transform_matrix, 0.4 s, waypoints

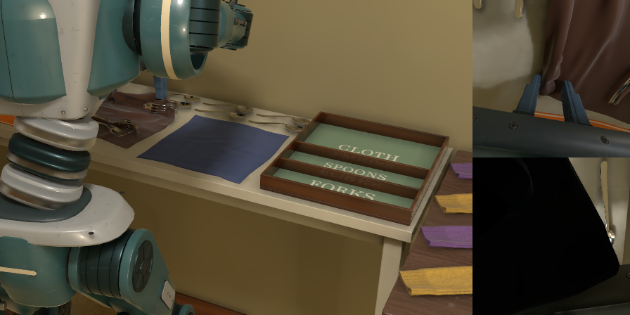R 558 -26 49, 0 -1 -100, 97 -25 0, 2. L 587 122 24, -1 1 -100, -96 26 1, 31. Base. Camera -992 -493 719, 87 16 -46, 18 -98 1
right matrix: 0.255 0.967 0.001 0.558 0.967 -0.255 -0.009 -0.026 -0.009 0.003 -1.000 0.049; gripper: 0.002
left matrix: -0.265 -0.964 -0.006 0.587 -0.964 0.265 0.007 0.122 -0.005 0.007 -1.000 0.024; gripper: 0.031
base: 0.000 0.000 0.000

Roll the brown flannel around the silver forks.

right matrix: 0.257 0.966 0.002 0.558 0.966 -0.257 -0.009 -0.027 -0.008 0.004 -1.000 0.049; gripper: 0.005
left matrix: -0.265 -0.964 -0.005 0.587 -0.964 0.265 0.007 0.122 -0.005 0.007 -1.000 0.042
